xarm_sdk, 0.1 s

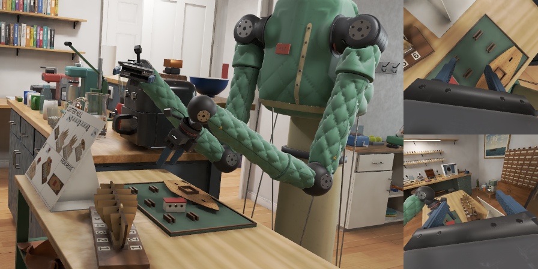R 679 -310 395, 78 63 -7, 63 -76 15, 110. L 702 -95 145, 9 -52 -85, -99 -16 0, 66. Base. Camera 1767 903 466, -77 -62 -15, -64 76 9
right.set_servo_cartesian([679.3, -310.2, 395.0, 115.7, -80.5, 103.6])
right.set_gripper_position(850)
left.set_servo_cartesian([702.4, -95.4, 145.3, -179.7, -31.6, -80.8])
left.set_gripper_position(508)
base.move(0.0, 0.0, 0.0)

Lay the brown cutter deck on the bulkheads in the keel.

right.set_servo_cartesian([679.4, -310.3, 395.0, 116.0, -80.4, 103.2])
left.set_servo_cartesian([663.9, -97.8, 137.0, -180.2, -30.6, -90.0])
